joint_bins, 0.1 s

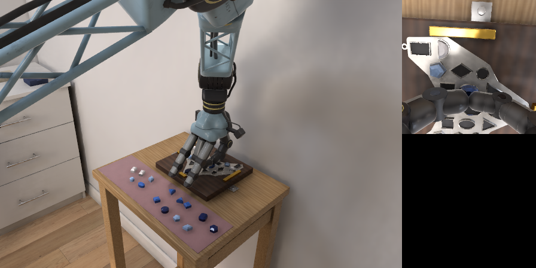R joints 21 61 40 86 -48 50 -137, 817 48 914, 1 -1 -100, -99 13 -1, 0, tips 0 -12 156, 30 121 160, 0 9 159, -30 123 159. Torso joints 614. Camera 155 -405 1449, 70 53 -48, 61 -79 3

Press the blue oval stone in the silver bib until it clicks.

128 129 128 128 128 128 128 0 128 128 128 128 127 129 128 128 128 128 128 128 128
